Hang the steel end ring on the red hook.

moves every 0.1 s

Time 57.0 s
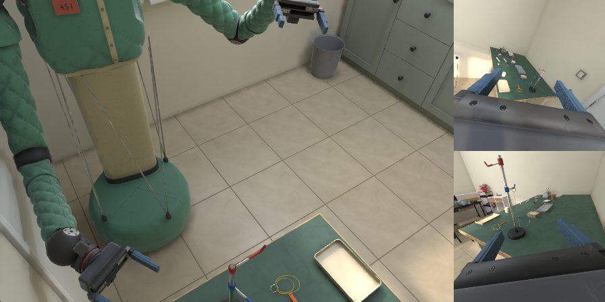C548 R454707329589507455456487411110e335736453 L550625468506507400402481492110e512704609

R499498501 L498498501500500500497
L498502496501500500500
L497508489502500500493
L495516478504499500500
R499499500 L493524468506499499492
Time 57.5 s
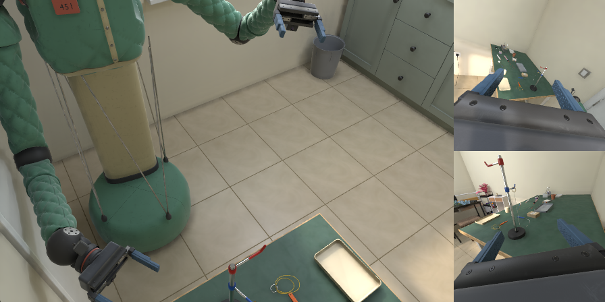C548 R454707329589507455456487411110e335736453 L549630461507511401402481491093e514704608

L492529460508499499500
L492532456509499500492
L491532454509498500500
L491532454509498499493
L491531454509499499500e527497464
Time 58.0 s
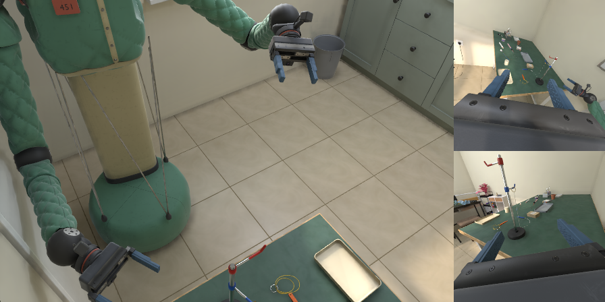C548 R454707329589507455456487411110e335736453 L546648437510526404402484486078e526703595

L491531454509499500492
L491531454510499500500
L491532452510499500493
L491531453509499500500
L491530453509499499492
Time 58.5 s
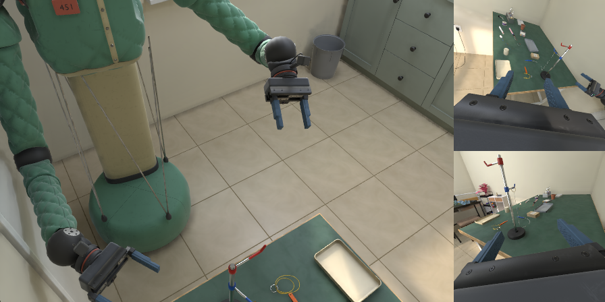C548 R454707329589507455456487411110e335736454 L542665412511542410403487482055e535705573

L491530454509499499500
L491531454509499500493
L491532454509499500500
L491532453509499500492
L492531455509499500500
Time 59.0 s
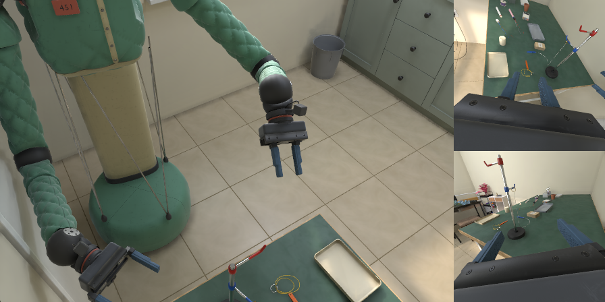C548 R454707329589507455456487411110e335737454 L538683387513556418403491478040e536709546

L492533454509499500500
L492533456509499500500
L492534458509499500500
L492536458509499500500
L492536460508499499497
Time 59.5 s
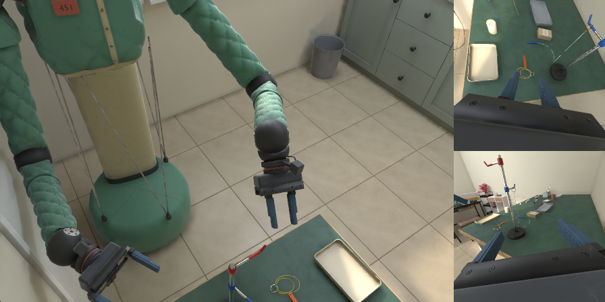C548 R454707329589507455456487411110e335737454 L535702363515568428403494475040e531712522

L492539461508499499497
L493540463509499500500
L494539467508499500500
L495536473507499500500
L496531481506499500500
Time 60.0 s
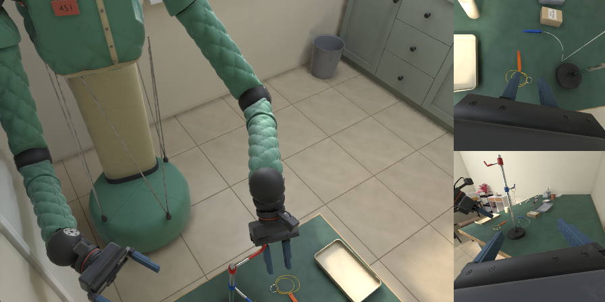C548 R454707329589507455456487411110e335737454 L532723346516578439404498473037e524712503

L496524487505499500500
L497516492
L498511495502500500500
L499507498
L498504499
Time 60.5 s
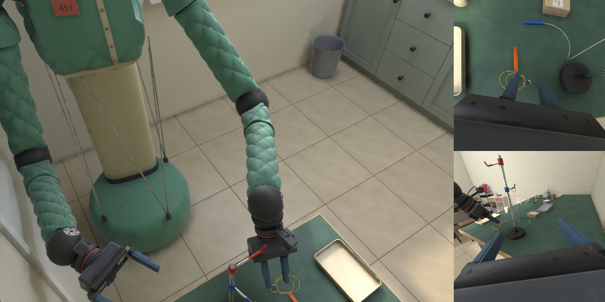C548 R454707329589507455456487411110e335737454 L532731342516581443404500472037e522712497

L498503499
hold
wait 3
L499497501
L499496502
hold
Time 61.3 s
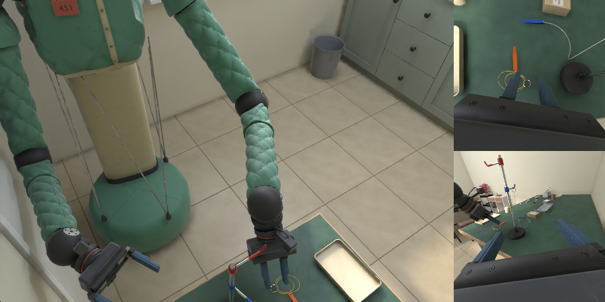C548 R454707329589507455456487411110e335737454 L532731342516581443404500472037e521712497

hold
hold
L498506500501500499495
L498513500e492503494
L498516500501500500495
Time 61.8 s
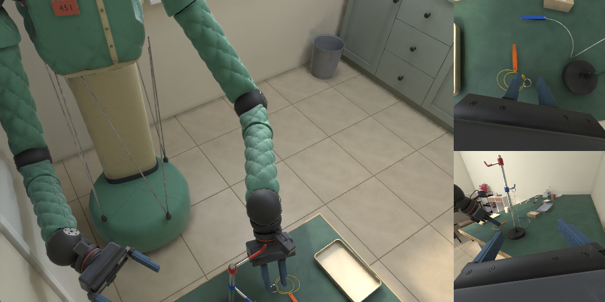C548 R454707329589507455456487411110e335737454 L531735342516581444404500472032e520712497

L499514501500500500496
L499510501
L499508501
L499503500
L499501500
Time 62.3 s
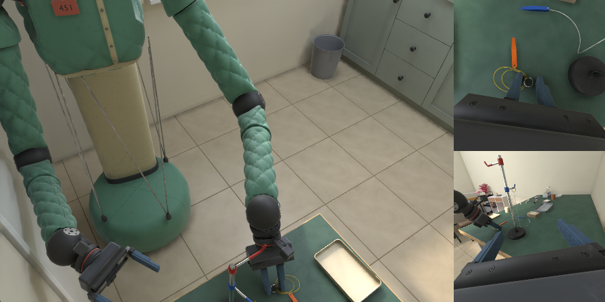C548 R454707329589507455456487411110e335737454 L531740342516581444404500472028e519714498

hold
L499499500500500500495
hold
L499499501500500499495
hold
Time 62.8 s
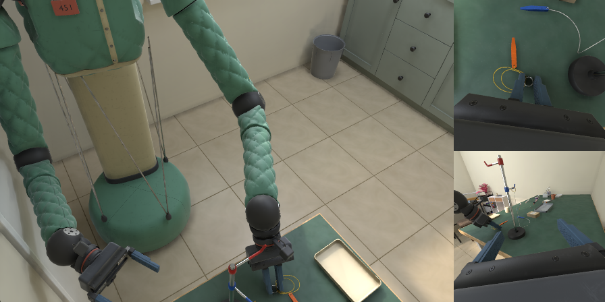C548 R454707329589507455456487411110e335737454 L531740342517581444404501473019e519714498

L499499501500500500495
hold
L499499501500500500495
L499499500500500500504
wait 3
L499490501500499500500
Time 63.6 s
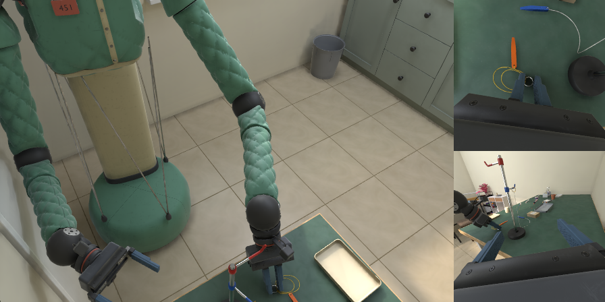C548 R454707329589507455456487411110e335737454 L531740342516581444404500473019e519714498

L499480501500497502500
L500465500498493506500
L499455500497490510500e505492488
L499451500496488513500e511487488
L499451500496487514500
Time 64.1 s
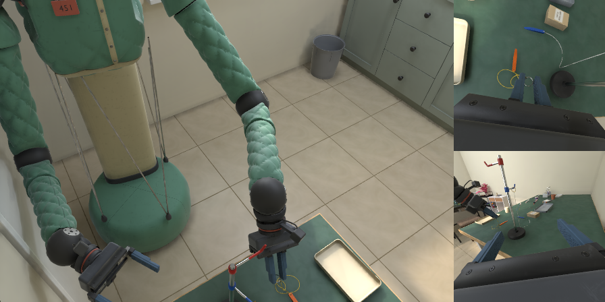C548 R454707329589507455456487411110e335737454 L532721342513581442411484458019e522711496

L499452500497487514500
L497453500497487514500
L497452499497486515500
L496453499497486514500
L497452498498486514500e499489478
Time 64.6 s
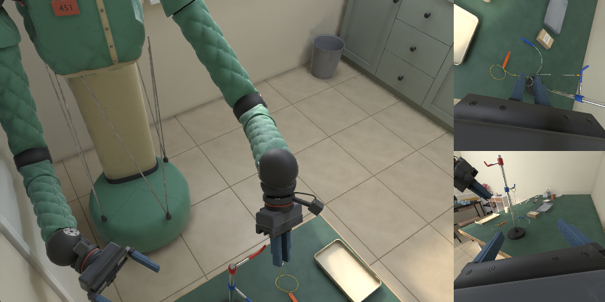C548 R454707329589507455456487411110e335737454 L531697341506580440431460440019e519709488

L496454499498487514500e506485480
L495454498498487515500e501486478
L493455497498487515500e492490473
L491458496499488514500e493489474
L489461496499488513500e504483479
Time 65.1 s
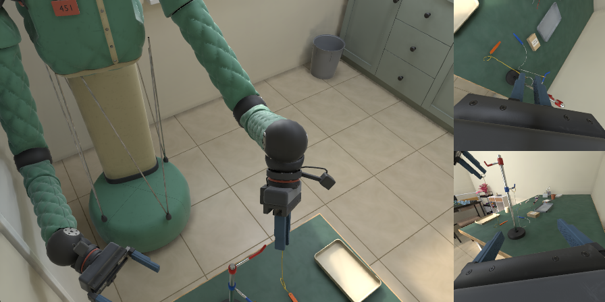C548 R454707329589507455456487411110e335737454 L528674339499579438460443428019e519703478

L489467495499490510500e504484482
L490476495499493508500e498490483
L489484495500495506500e496493486
L491490496500497504500e501492492
L493493498500498503500e506492496
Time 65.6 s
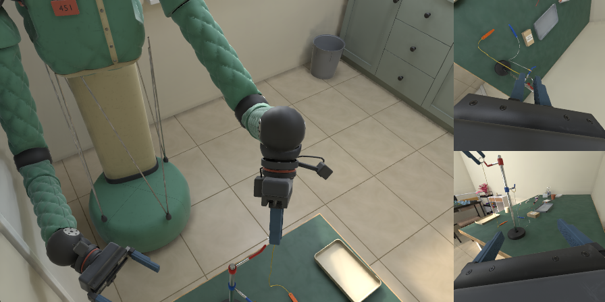C548 R454707329589507455456487411110e335737454 L524665337497578438475439425019e520698472

L496497499e507494499
L497498500e504496499
Le501497498
hold
hold
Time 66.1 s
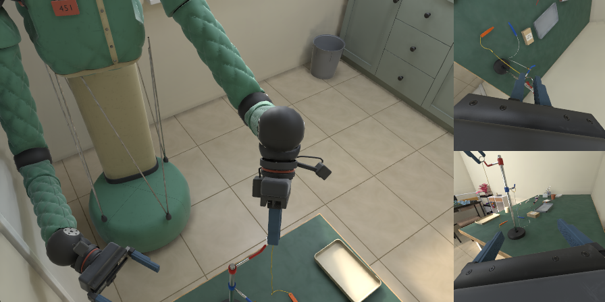C548 R454707329589507455456487411110e335737454 L523665336496578437476439425019e523696472

hold
hold
hold
hold
hold
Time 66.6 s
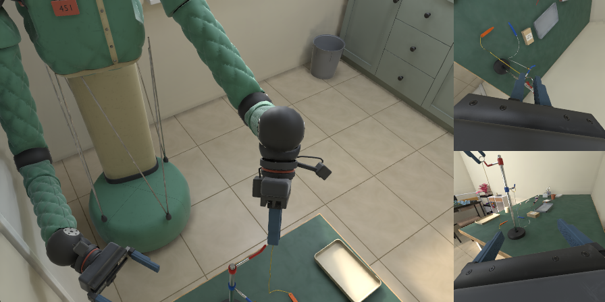C548 R454707329589507455456487411110e335737454 L523665336496578438476439425019e523696472

hold
hold
hold
hold
hold
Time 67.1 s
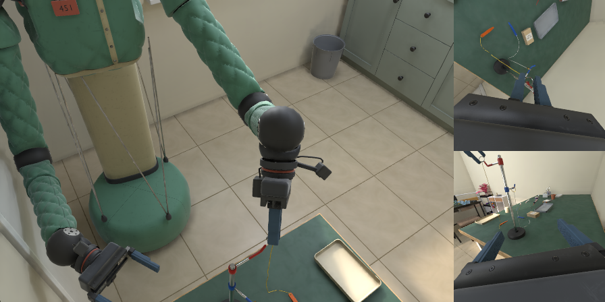C548 R454707329589507455456487411110e335737454 L523665336496578438476439425019e523696472

hold
hold
hold
hold
hold
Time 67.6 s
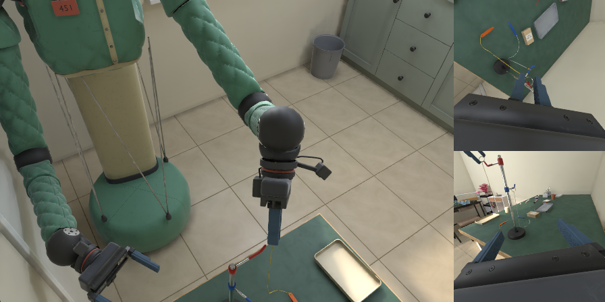C548 R454707329589507455456487411110e335737454 L523665336496578438476439425019e523696472

hold
hold
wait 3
L495501499
L492505497
L491507496
